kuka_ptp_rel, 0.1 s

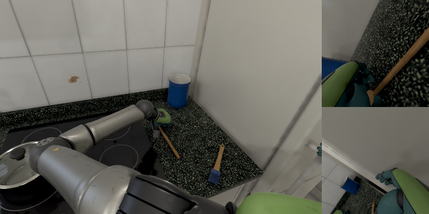R joints 6 60 -14 141 44 -33 112, 437 -120 223, 20 97 -15, 97 -22 -14, 96, tips 15 -12 123, 21 106 124, 4 106 125, -13 107 122, -28 104 102. L joints 24 69 -32 100 62 -45 -26, 559 428 10, 27 30 -91, -75 66 0, 19, tips 17 -23 107, 17 -70 108, 6 -43 74, -10 -40 66, -21 -39 60. Camera -42 188 590, 76 31 -58, 41 -91 5

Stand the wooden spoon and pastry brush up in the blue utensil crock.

L: PTP_REL {A1 -0.26, A2 -0.26, A3 -0.13, A4 -0.27, A5 -0.30, A6 0.39, A7 -0.05}
L: GRIP(19.2)
